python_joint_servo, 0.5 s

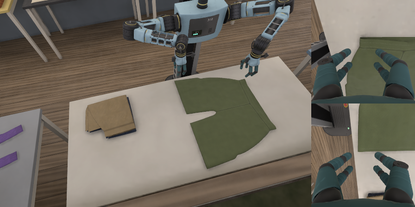R joints 134 67 -123 136 107 -85 64, 334 -220 142, 0 -1 -100, 100 0 0, 50, tips 19 -33 131, 19 34 131, -19 34 131, -19 -34 131. L joints 126 49 -126 112 -71 76 53, 439 206 121, 0 0 -100, 100 0 0, 54, tips 19 35 131, 19 -35 131, -19 -35 131, -19 35 131. Torso joints 615. Base. Camera 1107 -498 1041, -53 7 -85, 22 97 -6
right.servo_j([2.346, 1.167, -2.144, 2.382, 1.871, -1.481, 1.118])
right.gripper.move(0.050)
right.move_thumb(0.019, -0.033, 0.131)
right.move_index(0.019, 0.034, 0.131)
right.move_middle(-0.019, 0.034, 0.131)
right.move_ring(-0.019, -0.034, 0.131)
left.servo_j([2.206, 0.857, -2.192, 1.958, -1.234, 1.326, 0.931])
left.gripper.move(0.054)
left.move_thumb(0.019, 0.035, 0.131)
left.move_index(0.019, -0.035, 0.131)
left.move_middle(-0.019, -0.035, 0.131)
left.move_ring(-0.019, 0.035, 0.131)
torso.move(0.615)
base.move(0.000, 0.000, 0.000)

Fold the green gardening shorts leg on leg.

right.servo_j([2.146, 1.120, -2.178, 2.401, 1.679, -1.341, 1.187])
right.gripper.move(0.056)
right.move_thumb(0.019, -0.036, 0.131)
right.move_index(0.019, 0.036, 0.131)
right.move_middle(-0.019, 0.036, 0.131)
right.move_ring(-0.019, -0.037, 0.131)
left.servo_j([2.061, 0.864, -2.178, 1.944, -1.349, 1.261, 0.956])
left.gripper.move(0.056)
left.move_thumb(0.019, 0.036, 0.131)
left.move_index(0.019, -0.037, 0.131)
left.move_middle(-0.019, -0.037, 0.131)
left.move_ring(-0.019, 0.037, 0.131)
torso.move(0.616)
